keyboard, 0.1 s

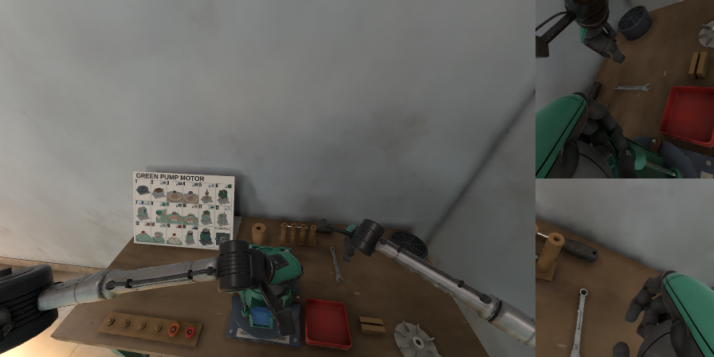R 252 549 386, 0 100 0, 44 0 90, 12, tips 17 28 106, 17 66 108, 6 43 74, -10 40 66, -21 39 60. L 39 481 233, 1 100 1, -78 1 -63, 1, tips 19 -35 105, 19 -57 107, 7 -44 76, -10 -41 68, -21 -40 61. Base. Camera 693, 0 57 82, 100 0 0

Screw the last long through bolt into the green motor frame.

L> x1 thumb -1 0 0
